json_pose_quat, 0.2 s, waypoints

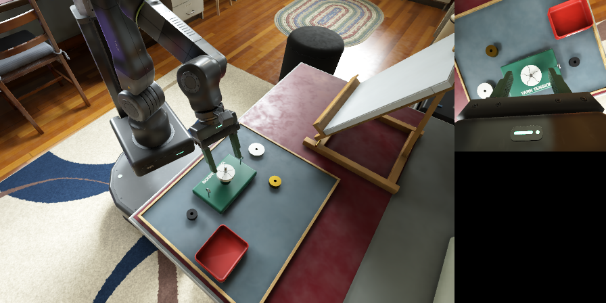R 470 84 128, 45 3 -89, 6 -100 0, 68. Camera 797 -129 670, -51 34 -79, 54 84 1
{"arm": {"position": [0.470, 0.084, 0.128], "rotation": [0.008, -0.972, -0.030, -0.233], "gripper": 0.068}}

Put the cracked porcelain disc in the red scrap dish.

{"arm": {"position": [0.470, 0.084, 0.110]}}
